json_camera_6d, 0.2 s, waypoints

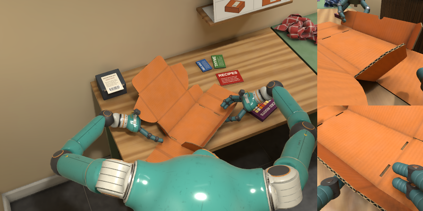R 304 31 1680, -78 43 45, -6 -78 63, 60, tips 0 -39 145, 12 38 146, -12 38 146. L 4 91 1632, 96 16 21, 2 77 -63, 126, tips 0 73 146, 12 -74 146, -12 -73 147. Base. Camera 1364, -2 -64 -77
{"right": {"position": [0.304, 0.031, 1.680], "rotation": [-0.621, -0.464, -0.632, -0.061, -0.775, 0.629], "gripper": 0.060, "thumb": [0.000, -0.039, 0.145], "index": [0.012, 0.038, 0.146], "middle": [-0.012, 0.038, 0.146]}, "left": {"position": [0.004, 0.091, 1.632], "rotation": [0.265, -0.614, -0.743, 0.015, 0.773, -0.634], "gripper": 0.126, "thumb": [0.000, 0.073, 0.146], "index": [0.012, -0.074, 0.146], "middle": [-0.012, -0.073, 0.147]}, "base": [0.000, 0.000, 0.000]}

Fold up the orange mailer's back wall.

{"right": {"position": [0.274, 0.039, 1.674], "rotation": [-0.625, -0.462, -0.629, -0.062, -0.774, 0.630], "gripper": 0.060, "thumb": [0.000, -0.040, 0.146], "index": [0.012, 0.037, 0.146], "middle": [-0.012, 0.038, 0.146]}, "left": {"position": [0.004, 0.090, 1.632], "rotation": [0.265, -0.614, -0.744, 0.014, 0.774, -0.633], "gripper": 0.126, "thumb": [0.000, 0.074, 0.145], "index": [0.012, -0.073, 0.147], "middle": [-0.012, -0.073, 0.147]}, "base": [0.000, 0.000, 0.001]}
